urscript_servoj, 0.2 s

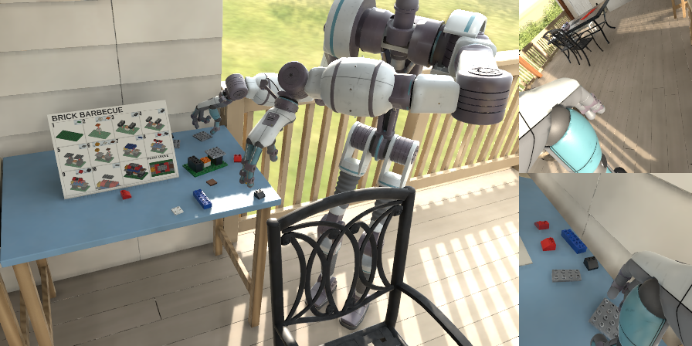R joints -26 14 50 123 9 -74 61, 191 -708 837, 17 -1 -99, 4 -100 2, 40, tips 22 17 145, 22 99 146, 9 54 92. L joints 107 18 -99 102 -124 80 -90, 682 -127 1126, 0 0 -100, -100 0 0, 119, tips 21 14 152, 30 -130 154, 6 -130 154. Torso joints 551. Base. Camera 1585 393 1803, -72 -42 -56, -54 84 7
servoj([-0.4570, 0.2372, 0.8686, 2.1433, 0.1605, -1.2948, 1.0666]) # right
rq_move(170) # right
set_thumb([0.022, 0.017, 0.145]) # right
set_index([0.022, 0.099, 0.146]) # right
set_middle([0.009, 0.054, 0.092]) # right
servoj([1.8613, 0.3132, -1.7206, 1.7874, -2.1557, 1.3980, -1.5750]) # left
rq_move(0) # left
set_thumb([0.021, 0.014, 0.152]) # left
set_index([0.030, -0.130, 0.154]) # left
set_middle([0.006, -0.130, 0.154]) # left
set_torso([0.551])
set_base([0.000, 0.000, 0.0000])

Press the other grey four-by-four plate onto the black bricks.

servoj([-0.3916, 0.2187, 0.8816, 2.0999, 0.0424, -1.3816, 1.1791]) # right
set_index([0.022, 0.100, 0.147]) # right
servoj([1.8634, 0.3135, -1.7197, 1.7888, -2.1552, 1.3995, -1.5747]) # left
set_base([0.000, 0.000, 0.0004])
